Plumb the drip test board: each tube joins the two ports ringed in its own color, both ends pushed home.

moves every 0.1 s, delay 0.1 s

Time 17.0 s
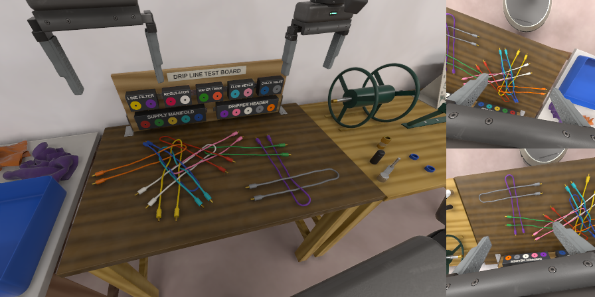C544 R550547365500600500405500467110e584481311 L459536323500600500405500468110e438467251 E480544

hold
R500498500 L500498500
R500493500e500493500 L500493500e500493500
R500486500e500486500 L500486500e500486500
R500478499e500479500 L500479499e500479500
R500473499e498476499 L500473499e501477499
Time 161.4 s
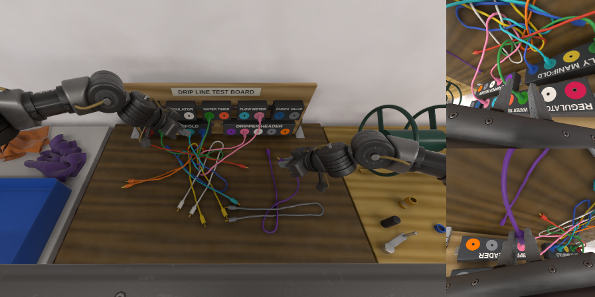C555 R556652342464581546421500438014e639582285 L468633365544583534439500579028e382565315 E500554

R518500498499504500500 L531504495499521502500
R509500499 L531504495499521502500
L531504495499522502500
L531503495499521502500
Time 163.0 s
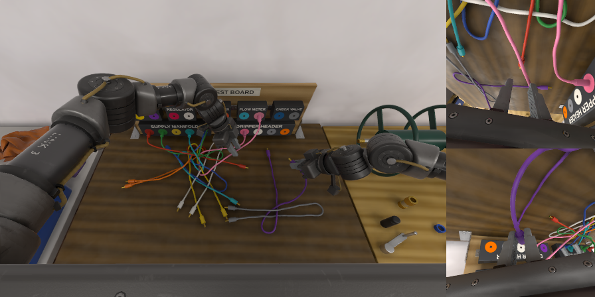C555 R565652340467582547418500443014e643580279 L515657357544588484532501595028e440571329 E500554

L505520497
L502511499
L501505499
hold
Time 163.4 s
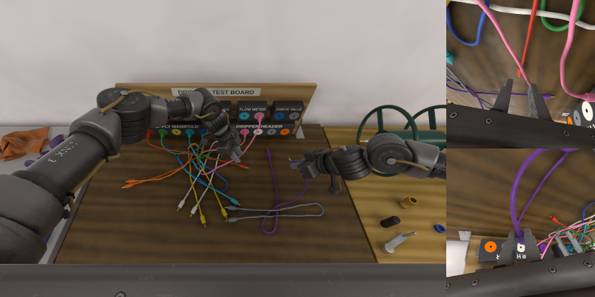C555 R565652340467582547418500443014e643580279 L517666356545588485532500595028e445577327 E500554

hold
L500499499
L501491497
L503483492
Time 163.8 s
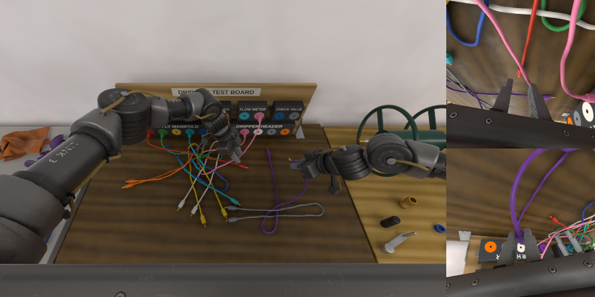C555 R565652340467582547418500443014e643580279 L518665356545588485531500595028e445576327 E500554

L511481482
L518490474
L519513479
L513534491500500500496
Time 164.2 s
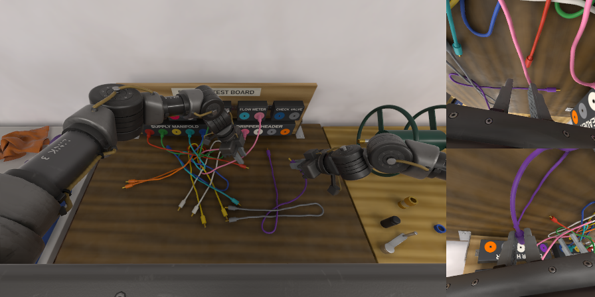C555 R565652340467582547418500443014e643580279 L521660350545588485531500595028e442575328 E500554

L504539506
L497531514
L493515518
L493506514
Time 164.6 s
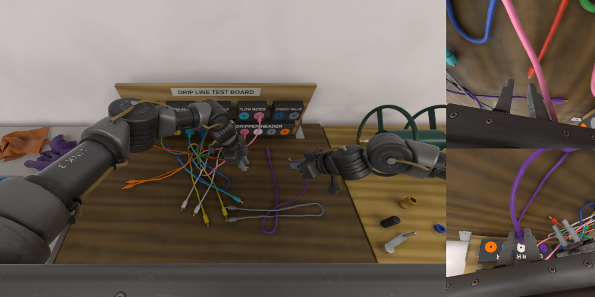C555 R565652340467582547418500443014e643580279 L523673351545588485531500595024e451583324 E500554

L496501508
L498500504
hold
hold
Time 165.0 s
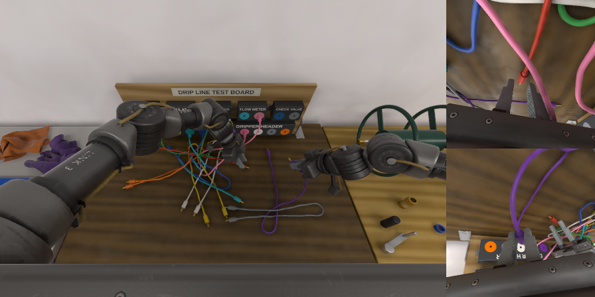C555 R565652340467582547418500443014e643580279 L522674354545588485531500595024e452583324 E500554

hold
L499501500501501502500
L498503501501501504500
L498509502502501506500
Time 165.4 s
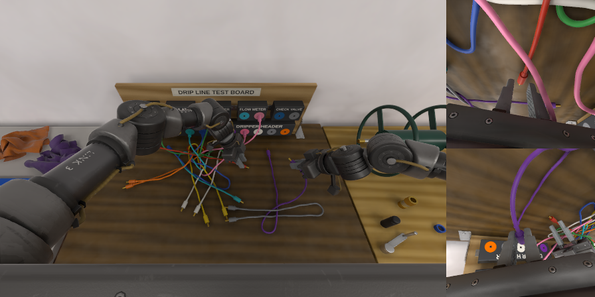C555 R565652340467582547418500443014e643580279 L522674355543589486532500595024e454582324 E500554

L498513503502501506500
L498514502502501505500
L499512501
L499507499
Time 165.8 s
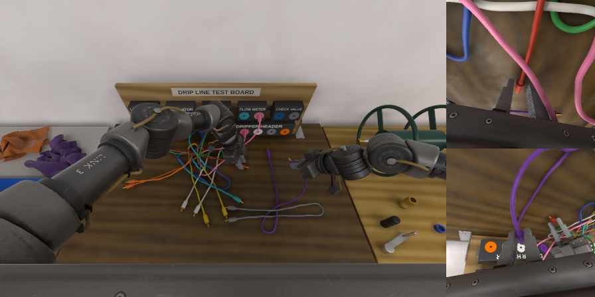C555 R564652340467582547418500443014e643580279 L521679356537592487533500594024e460584322 E500554

L499504499
hold
L500501500500500500476
hold
hold
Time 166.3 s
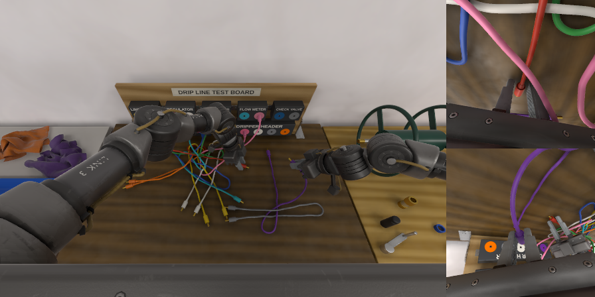C555 R565652340467582547418500443014e643580280 L521680355537592487533500594024e461584321 E500554

hold
hold
hold
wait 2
L506494493
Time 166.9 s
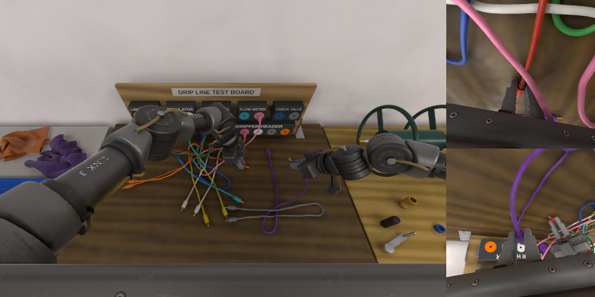C555 R565652340467582547418500443014e643580280 L521680355537592487533500594014e461584321 E500554

L512486484499501500500
L515476469500505500500e479483512
L513469456500508500500e473479513
L506463450500510499500
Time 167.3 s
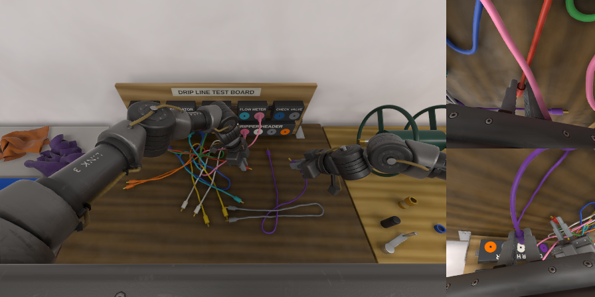C555 R565652340467582547418500443014e643580279 L524675350536592487535500594014e457581323 E500554

L499459450499508499500
L487456457499501499500
L478454467499492500500
L470455479499485500500e450480506
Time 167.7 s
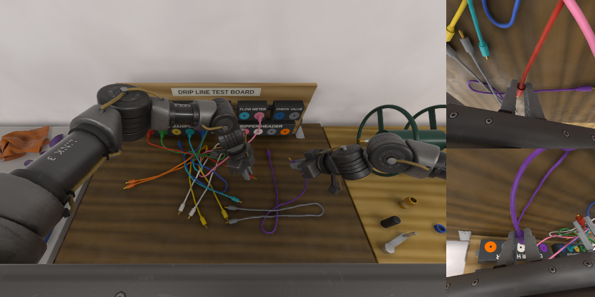C555 R565652340467582547418500443014e643580279 L524661332535592484543499590014e444574328 E500554

L465458489499481500500e451480503
L461464498499479499500e450481500
L458470504499478499500
L456476511499478498500
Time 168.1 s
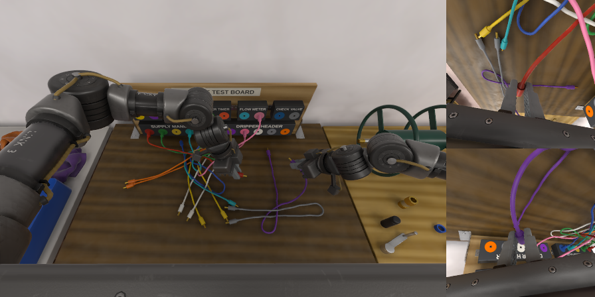C555 R565652340467582547418500443014e643580279 L509644327539592494518499598014e420565329 E500554

L453481515499478498500
L451484519500478498500
L452486519500478498500
L455487521501478498500
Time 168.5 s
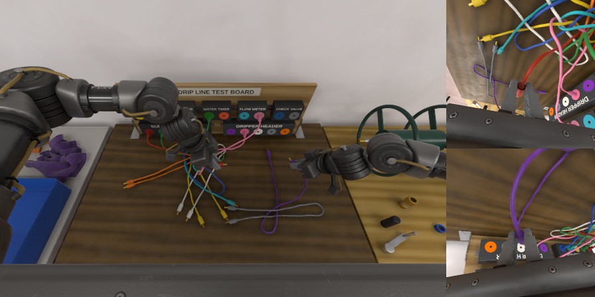C555 R565652340467582547418500443014e643580279 L494637332542591503492500600014e404563326 E500554

L458488521500478498500
L464491521500479499500e471493486
L469493522500479499500e479492489
L476497523501478500500e488494494
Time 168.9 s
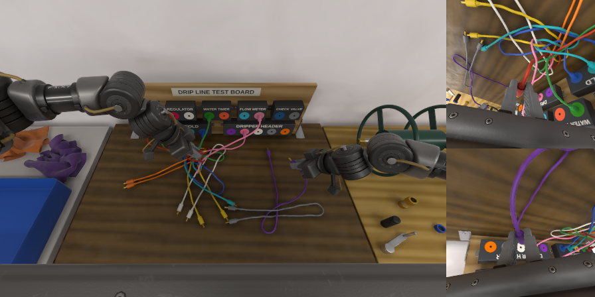C555 R565652340467582547418500443014e643580279 L477633341542589516464501593014e389561320 E500554

L480498523501478500500
L482499523501478500500
L482499523501478499500
L483500523501479499500
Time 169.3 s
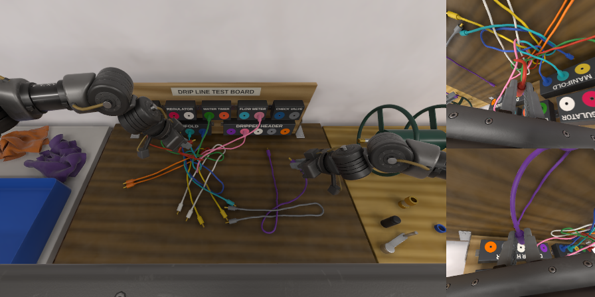C555 R565651340467582547418500443014e643579279 L468632351535589530436500576014e384560317 E500554

L482500523501479500500
L482499523501479500500
L483499523501478500500
L483499523501478500500
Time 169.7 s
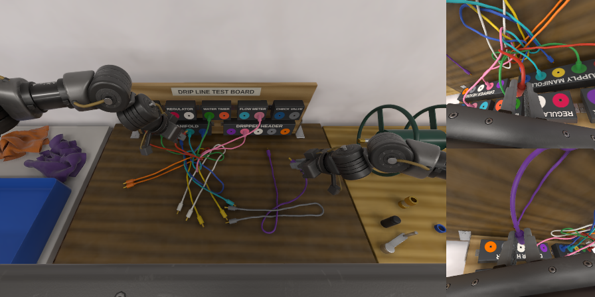C555 R565651340467582547418500443014e643579279 L463632359528588538419500558014e385560317 E500554

L483499523501478500500e509494506
L482499522501479500500
L482500522501479501500
L483502523501479501500
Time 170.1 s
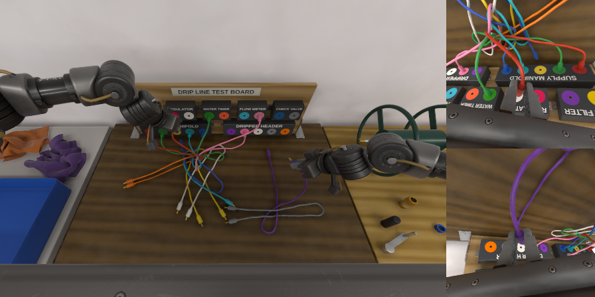C555 R565652340467582547418500443014e643580279 L456632368516587546405501532014e387558319 E500554

L484505525501479500500
L488512525501483500500
L493519523501488500500
L497520517
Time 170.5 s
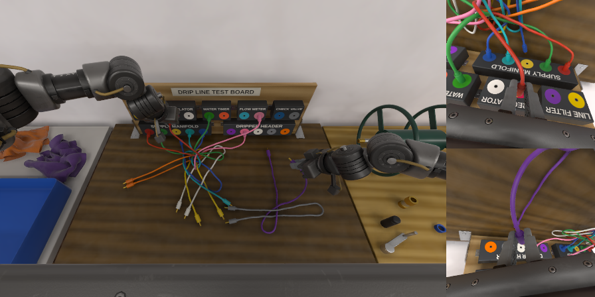C555 R565652340467582547418500443014e643580279 L451634377503587549400501506014e392560322 E500554

L498516510500498501500
L499508505
hold
hold
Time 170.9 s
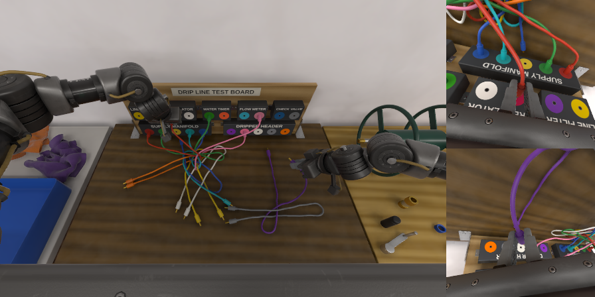C555 R565652340467582547418500443014e643580279 L450640382500587549400500501014e396564323 E500554

hold
L499502501
L500503502
L500503503
L500501504
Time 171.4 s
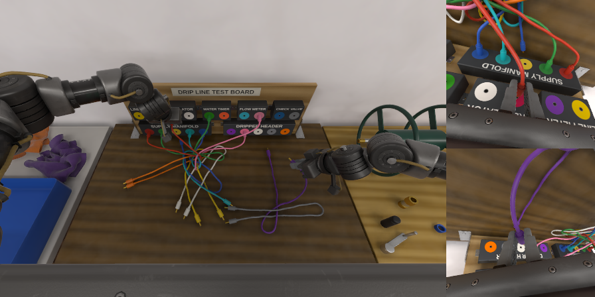C555 R565652340467582547418500443014e643580279 L450641383500587550400500501014e396564323 E500554

L499500505
L499499507
L499499509
L499499510
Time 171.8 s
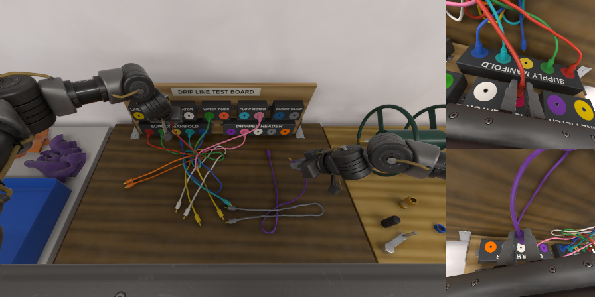C555 R565652340467582547418500443014e643580280 L450641385500587549400500501014e397564323 E500554

L499500509
L500501507
hold
hold
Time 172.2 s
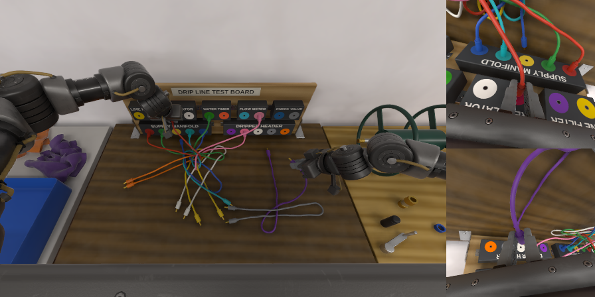C555 R565651341467582547418500443014e643580280 L450641387500587549400500501014e398564324 E500554

hold
L499501506501500500500
L499501509e501497501
L499501512502500500500
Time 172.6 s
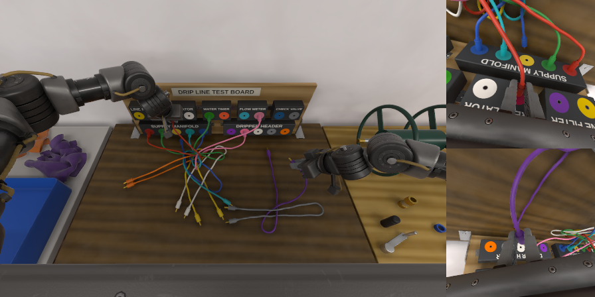C554 R565651341467582547418500443014e643580280 L450641388500587549400500501014e398564325 E500554

L499501514
L499501516
L499502517503500499500
L499501515
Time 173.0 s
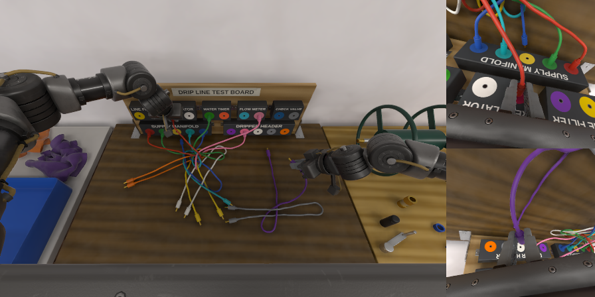C554 R565651341467582547418500443014e643580281 L450642390500587549400499501014e399564326 E500554

hold
L498501514502499500500
hold
hold
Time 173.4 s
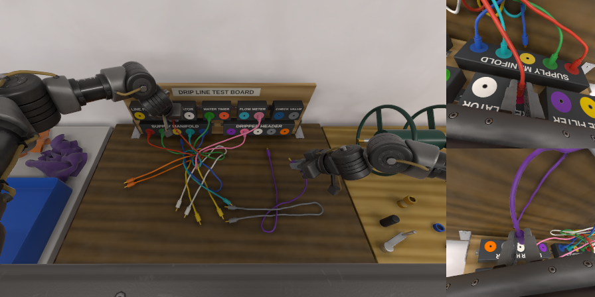C554 R565651341467582548418500443014e643580281 L450642390501587550400500501014e399565326 E500554

L499500507
L500500501
L500500499
hold
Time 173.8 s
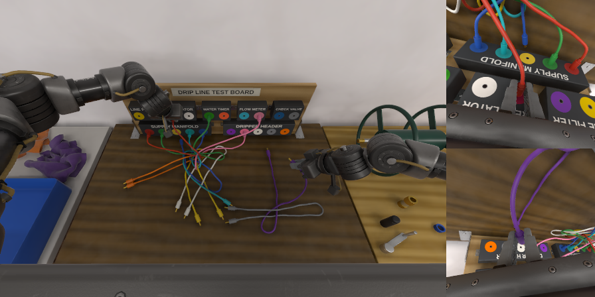C555 R565652340467582547418500443014e643580279 L450642388500586551400500501013e399564324 E500554

hold
hold
hold
R498500500 L500500500501500500515
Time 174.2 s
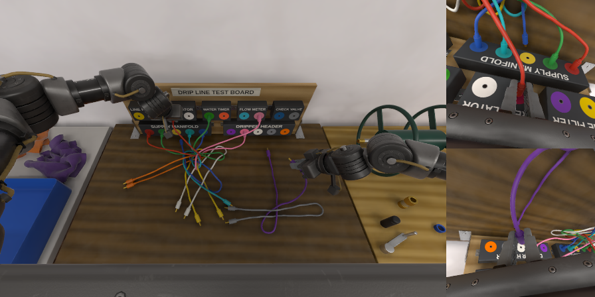C555 R565652340467582547418500443014e643580279 L450642388500586551400500500013e398565324 E500554

R489501501500502499500
R477503503499504499500 L500498498500501500500
R460506505498506498500 L500491492
R449508507497507498500 L499484485500503500500
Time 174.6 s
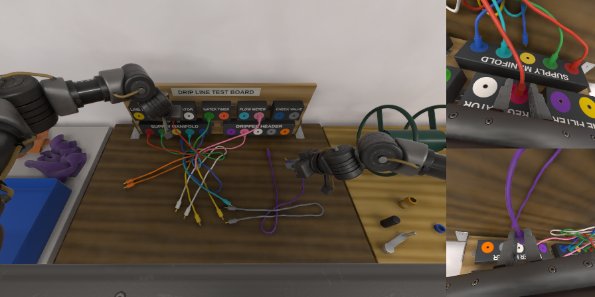C555 R557653342470583548415500447014e637583287 L450640387501586552400500501028e397564324 E500554

R441509507498508498500e444518553 L500480475500510500500
R441509507498509498500e437514552 L499479467500516500500e471485488
R441509506498509498500 L497481461500520500500e464487482
R442508508497510498500 L492485458499520500500e461490478
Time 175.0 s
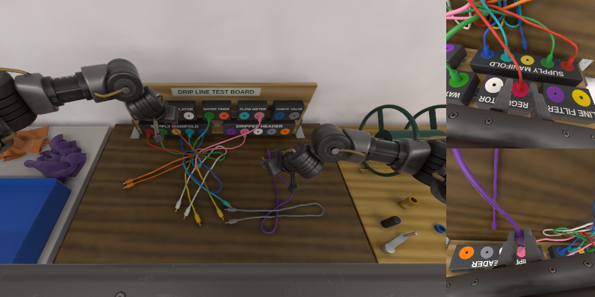C555 R537656344476584548411500455014e621588301 L450633378508585552401500515028e391561321 E500554

R445508515497512499500 L481490455499518500500e456493471
R450508524498514499500 L471493454499515500500
R460506537498517499500 L463497453499511500500
R470504546499520499500 L461498456498508500500
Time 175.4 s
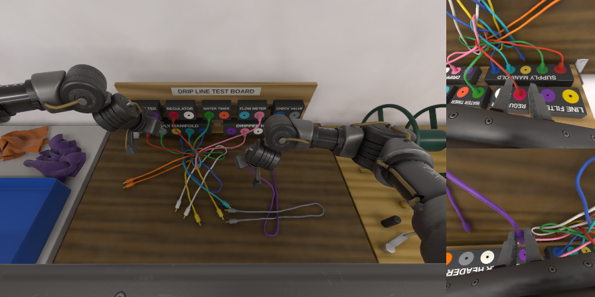C555 R517659351485586548405500470014e593592316 L442629361519586548407500537028e374556310 E500554

R481504554500521500500e451491512 L465499461498505500500
R488506555501519500500 L472499469499504500500
R495508551501514501500 L480500478
R498512540500509501500 L487501486499502500500
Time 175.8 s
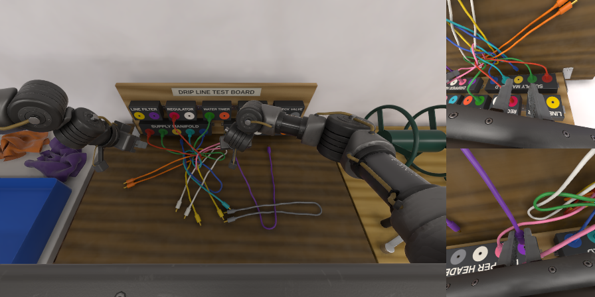C555 R509662373499587549400501497014e569590322 L429629346522586546410500543028e357557292 E500554

R501512528 L494500493
R501510519 L498500497
R501506510
hold
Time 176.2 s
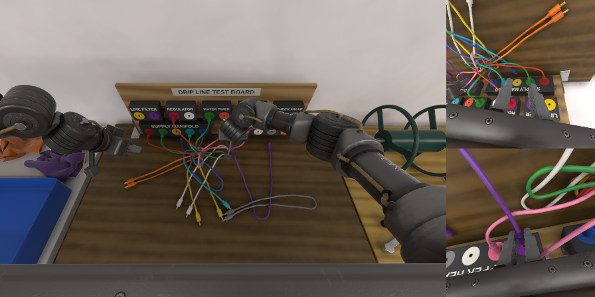C555 R509666381500587549400500501014e566590322 L427629344522587545410500544028e356557290 E500554

hold
hold
R501501503
R502501505
R502501508
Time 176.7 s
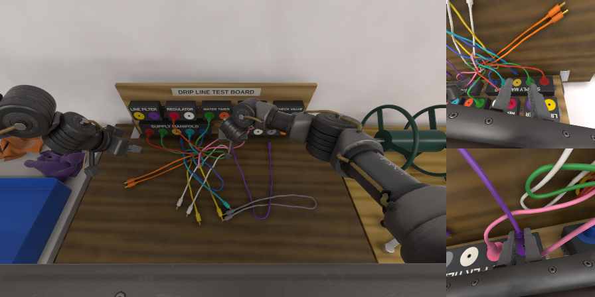C555 R509666382500587550400500500014e565590322 L427629344522587545410501544028e356557290 E500554

R501500509
R501500510
R500500510
R501500508
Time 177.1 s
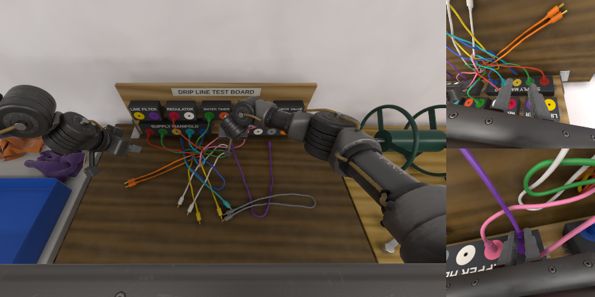C555 R509666385500587550400500500014e564589322 L427629344522587545410501544028e356557290 E500554

hold
hold
R501500503501501500500
hold
hold
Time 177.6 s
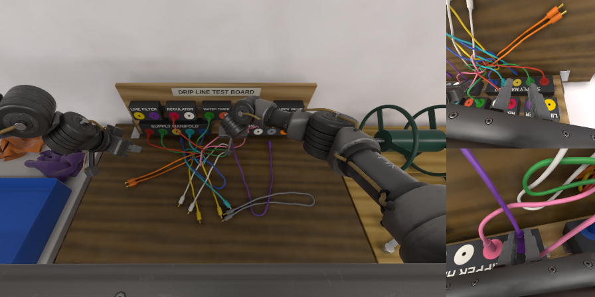C555 R509666386500587549400500500014e563589323 L427629344522587545410500544028e356557290 E500554

R501500506
R501500509501501500500
R501500511502501500500
R501500512
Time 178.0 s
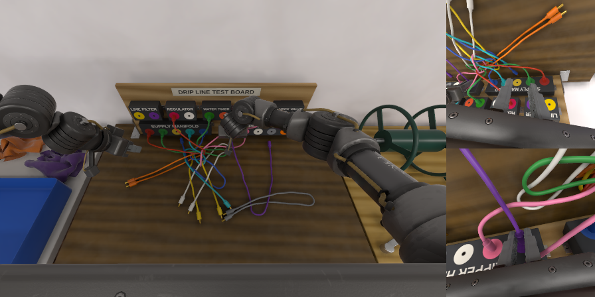C554 R509666387500587550400500501014e563589323 L427629345522587545410500544028e356557291 E500554

R501500513502500500500
R501500515
R501500515
hold
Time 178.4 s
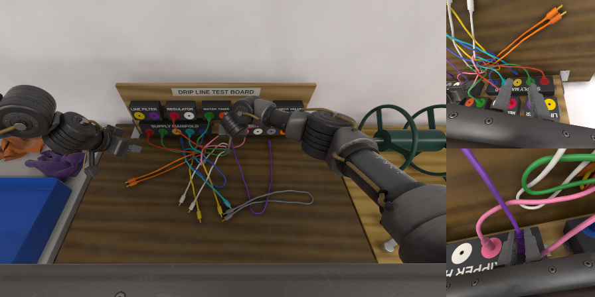C554 R509666389500587550400500500014e562589324 L427629345522586545410500544028e355557291 E500554

hold
hold
R501500510502501500500
hold
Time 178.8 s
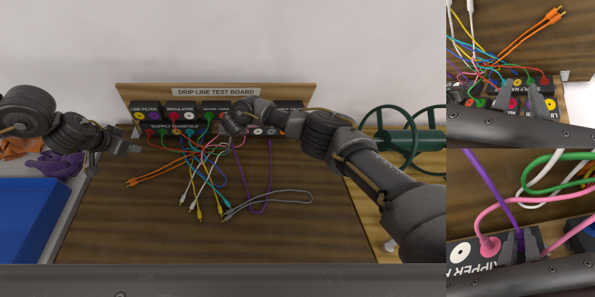C554 R509666389500586550400500500014e561589324 L427629345522587545410500544028e355557291 E500554

hold
hold
R501500505
R501500500e505498501
R500500499
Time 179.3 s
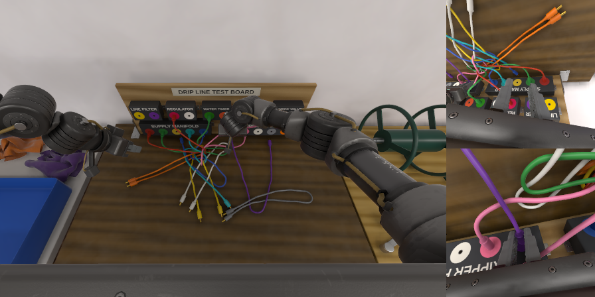C554 R509666389501586551400500500014e562589323 L427629345522587545410500544028e356557291 E500554

hold
hold
hold
hold
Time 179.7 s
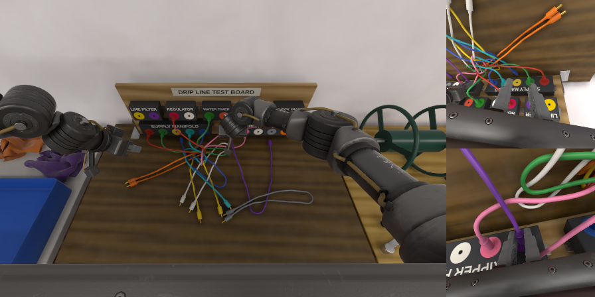C555 R509666388501585552400500501014e562588323 L427629344522587545410501544028e355557290 E500554

R500500499500500500514
hold
hold
hold
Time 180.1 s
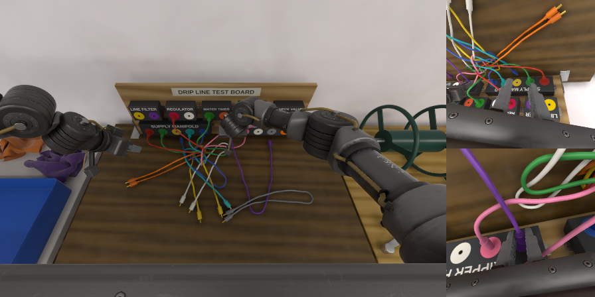C555 R510666388501585552400500501027e563588323 L427629344522587545410500544028e355557290 E500554

hold
hold
R498497496
R498491486
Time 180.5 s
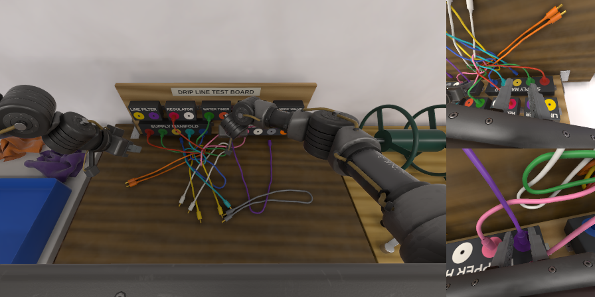C555 R509666387500585552400500501027e564588323 L427629344522587545410501544028e355557290 E500554

R499484472500497500500
R499481457500493500500
R500479447500488500500e529502497
R499479443499484500500e528500497
